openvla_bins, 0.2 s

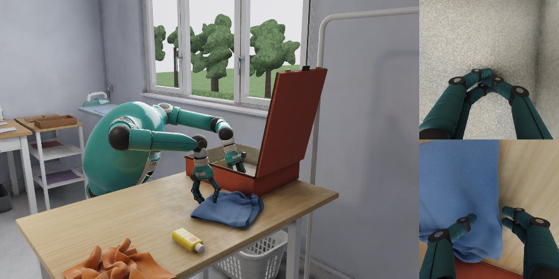R -8 244 1421, 16 97 17, -87 6 49, 45, tips 0 -31 146, 12 31 147, -12 31 147. L 141 198 1668, 27 96 -3, -72 18 -67, 0, tips 0 -5 139, 12 -2 145, -12 11 137. Base. Camera 624, -1 -97 -25

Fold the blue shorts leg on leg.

128 133 129 128 128 128 92 128 128 128 128 128 128 128 128 128 128 128 128 128 128 128 1 128 128 128 128 128 128 128 128 128 128 128 128
